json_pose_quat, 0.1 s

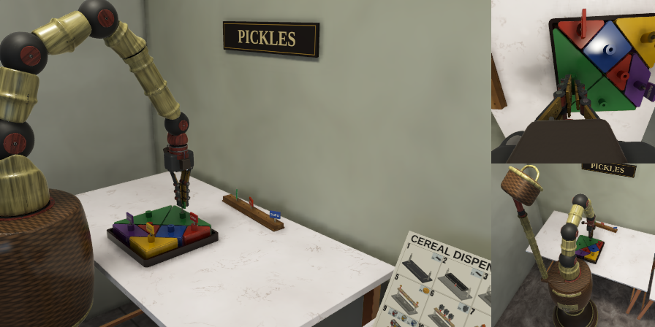R 540 -134 119, 0 0 -100, -96 28 0, 5. Base. Camera -617 -1189 757, 79 53 -31, 56 -83 -1
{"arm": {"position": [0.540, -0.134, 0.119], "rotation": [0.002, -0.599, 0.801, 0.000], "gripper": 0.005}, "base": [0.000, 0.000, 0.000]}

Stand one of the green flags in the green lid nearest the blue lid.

{"arm": {"position": [0.540, -0.134, 0.114], "rotation": [0.003, -0.599, 0.801, 0.000], "gripper": 0.000}}
